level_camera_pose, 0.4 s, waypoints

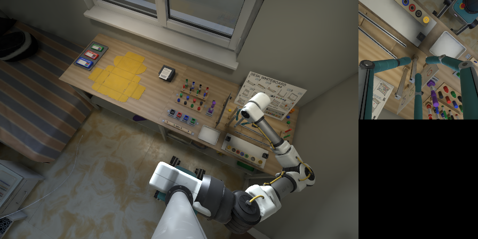R 386 983 356, 0 100 0, -95 0 31, 36, tips 0 -24 199, 21 12 199, -21 12 199. Base. Camera 1254, 0 93 36, 100 0 0
R597746339500600500405500531036t500500500i500500500m500500500 B500500500

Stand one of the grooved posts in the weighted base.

R597746348500600500408500460035i499499500
